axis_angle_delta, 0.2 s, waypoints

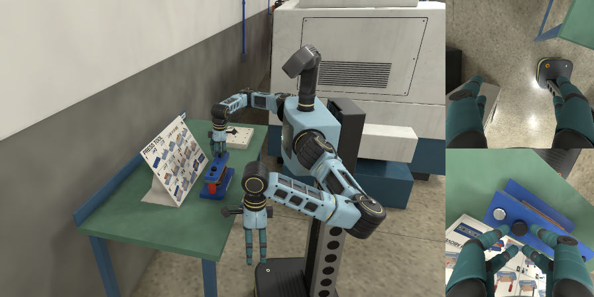R 409 -186 1003, 9 2 -100, -30 95 -1, 29, tips 18 -23 131, 19 23 131, -19 11 127, -19 -10 127. L 299 481 1081, 0 0 -100, 0 -100 0, 112, tips 19 66 131, 19 -66 131, -19 -66 131, -19 66 131. Base. Camera 379 1137 1738, 0 -88 -47, -100 1 -3

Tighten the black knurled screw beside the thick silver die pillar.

right position: -0.7 0.9 0.0; rotation: 0.00 0.00 1.00 37.3; gripper: 3.0; thumb: 0.0 0.0 0.0; index: 0.0 0.1 0.0; middle: 0.0 0.8 0.2; ring: 0.0 -0.9 0.3
left position: 0.0 0.0 0.0
base: 0.0 0.0 0.0
